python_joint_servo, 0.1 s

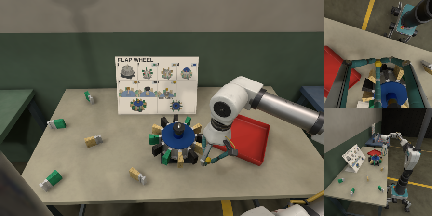R joints 137 74 -124 126 -78 89 152, 368 -281 120, 0 1 -100, 24 97 1, 17, tips 0 -14 199, 13 8 199, -13 7 199. Torso joints 296. Base. Camera -2 -86 752, 72 -4 -69, -5 -100 1
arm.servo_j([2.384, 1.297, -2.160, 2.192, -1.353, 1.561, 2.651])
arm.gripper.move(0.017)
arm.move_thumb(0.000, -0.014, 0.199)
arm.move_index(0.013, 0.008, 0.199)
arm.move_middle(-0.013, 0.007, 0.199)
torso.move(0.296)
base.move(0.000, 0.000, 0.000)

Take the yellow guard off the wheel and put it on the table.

arm.servo_j([2.327, 1.411, -2.196, 2.265, -1.467, 1.544, 2.633])
arm.gripper.move(0.002)
arm.move_thumb(0.000, -0.009, 0.197)
arm.move_index(0.005, 0.005, 0.196)
arm.move_middle(-0.003, 0.003, 0.195)
